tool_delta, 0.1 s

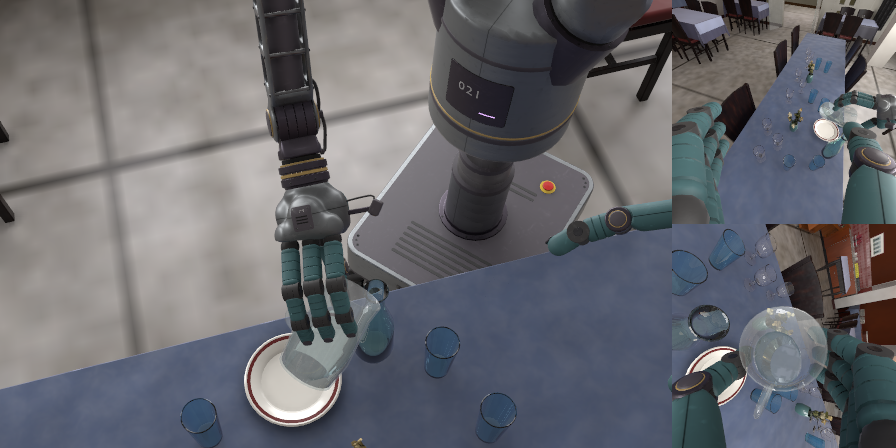R -28 1275 565, 19 56 -81, -19 -79 -58, 98, tips 0 -65 231, 37 51 234, 0 60 234, -37 58 234. L 369 992 453, -73 51 -46, -56 -6 83, 202, tips 0 120 232, 37 -117 234, 0 -117 234, -37 -117 234. Camera 1591, -2 86 51, 100 2 0

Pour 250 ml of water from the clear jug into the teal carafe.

R509493495497498496485t500525496i500486497m500488498r500488498 L500500499500500500500
